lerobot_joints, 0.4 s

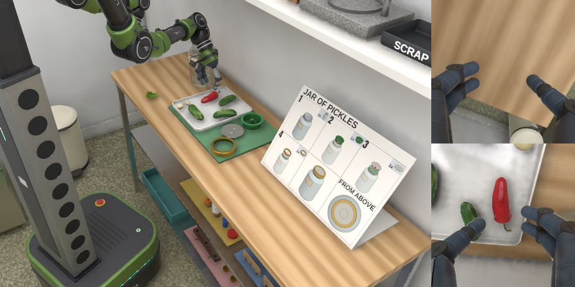R joints -7 14 72 -39 -96 -74, 546 -236 92, 3 -1 -100, 15 99 -1, 45, tips 0 -31 145, 12 31 147, -12 31 147. L joints 0 30 45 12 -113 -7, 559 165 78, 3 -27 -96, -100 3 -4, 60, tips 0 39 145, 12 -38 147, -12 -38 147. Torso joints 767. Base. Camera -541 -1151 934, 60 49 -63, 63 -78 -1
{"right_j1.pos": -7.1, "right_j2.pos": 14.3, "right_j3.pos": 72.1, "right_j4.pos": -39.5, "right_j5.pos": -95.7, "right_j6.pos": -74.4, "right_grip.pos": 35, "right_thumb_x.pos": 0.0, "right_thumb_y.pos": -31.0, "right_thumb_z.pos": 145.3, "right_index_x.pos": 11.5, "right_index_y.pos": 30.7, "right_index_z.pos": 146.5, "right_middle_x.pos": -11.5, "right_middle_y.pos": 30.7, "right_middle_z.pos": 146.5, "left_j1.pos": 0.3, "left_j2.pos": 29.6, "left_j3.pos": 45.4, "left_j4.pos": 11.6, "left_j5.pos": -113.3, "left_j6.pos": -7.5, "left_grip.pos": 48, "left_thumb_x.pos": 0.0, "left_thumb_y.pos": 39.1, "left_thumb_z.pos": 145.4, "left_index_x.pos": 11.5, "left_index_y.pos": -38.1, "left_index_z.pos": 146.8, "left_middle_x.pos": -11.5, "left_middle_y.pos": -38.1, "left_middle_z.pos": 146.8, "t1.pos": 767.2, "forward.pos": 0.0, "left.pos": 0.0, "turn_left.pos": 0.0}

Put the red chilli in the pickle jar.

{"right_j1.pos": -5.9, "right_j2.pos": 17.0, "right_j3.pos": 66.6, "right_j4.pos": -39.1, "right_j5.pos": -92.1, "right_j6.pos": -77.4, "right_grip.pos": 36, "right_thumb_x.pos": 0.0, "right_thumb_y.pos": -32.0, "right_thumb_z.pos": 145.8, "right_index_x.pos": 11.5, "right_index_y.pos": 31.2, "right_index_z.pos": 147.0, "right_middle_x.pos": -11.5, "right_middle_y.pos": 31.2, "right_middle_z.pos": 147.0, "left_j1.pos": 0.3, "left_j2.pos": 29.6, "left_j3.pos": 45.6, "left_j4.pos": 11.6, "left_j5.pos": -113.4, "left_j6.pos": -7.5, "left_grip.pos": 48, "left_thumb_x.pos": 0.0, "left_thumb_y.pos": 39.4, "left_thumb_z.pos": 145.4, "left_index_x.pos": 11.5, "left_index_y.pos": -38.4, "left_index_z.pos": 146.8, "left_middle_x.pos": -11.5, "left_middle_y.pos": -38.4, "left_middle_z.pos": 146.8, "t1.pos": 767.2, "forward.pos": 0.1, "left.pos": -0.1, "turn_left.pos": 0.0}
